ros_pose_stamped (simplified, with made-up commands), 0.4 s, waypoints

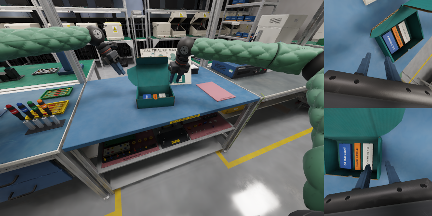R 790 -180 151, 28 16 -95, 25 -96 -9, 36. L 848 141 197, 2 -41 -91, -68 -67 29, 35. Base. Head -8 38. Camera 148 -12 456, 77 -11 -62, -14 -99 0
right_pose: {position: {x: 0.7896, y: -0.1803, z: 0.1510}, orientation: {x: -0.980, y: -0.117, z: -0.149, w: 0.063}}
right_gripper: {position: 0.0360}
left_pose: {position: {x: 0.8484, y: 0.1410, z: 0.1970}, orientation: {x: 0.910, y: -0.356, z: 0.087, w: 0.192}}
left_gripper: {position: 0.0355}
base: {forward: 0.0000, left: 0.0000, turn_left: 0.000}
head: {pan: -0.139, tilt: 0.663}

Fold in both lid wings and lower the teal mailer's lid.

right_pose: {position: {x: 0.8169, y: -0.2312, z: 0.1931}, orientation: {x: -0.929, y: -0.319, z: -0.127, w: 0.139}}
left_pose: {position: {x: 0.8872, y: 0.1375, z: 0.2267}, orientation: {x: 0.787, y: -0.567, z: 0.096, w: 0.221}}
base: {forward: 0.0000, left: 0.0000, turn_left: 0.001}
